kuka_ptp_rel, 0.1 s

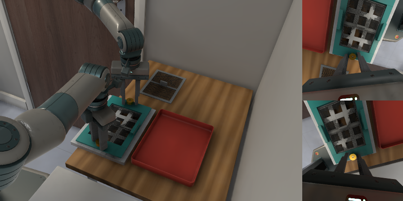R joints 64 -2 -99 85 -116 80 34, 477 135 798, 0 0 -100, 84 -54 0, 37. L joints 35 54 -56 106 57 -84 -29, 504 358 797, 0 0 -100, -96 -29 0, 37. Torso joints 809. Base. Camera 761 -407 1515, -17 73 -66, 96 27 6

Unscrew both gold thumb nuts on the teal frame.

R: PTP_REL {A1 -1.38, A2 0.01, A3 1.77, A4 -0.02, A5 -1.46, A6 1.67, A7 11.61}
L: PTP_REL {A1 1.26, A2 0.29, A3 -1.90, A4 0.05, A5 0.42, A6 0.73, A7 -11.56}
